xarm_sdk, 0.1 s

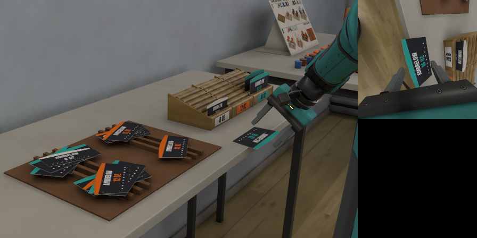R 350 -415 20, 59 -3 -81, 81 -5 59, 67. Camera 16 602 430, 48 -81 -34, -86 -51 2
arm.set_servo_cartesian([350.2, -415.1, 19.7, 143.9, -0.3, 86.6])
arm.set_gripper_position(518)

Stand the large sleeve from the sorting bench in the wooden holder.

arm.set_servo_cartesian([339.8, -414.9, 15.6, 130.1, -0.1, 86.6])
arm.set_gripper_position(456)
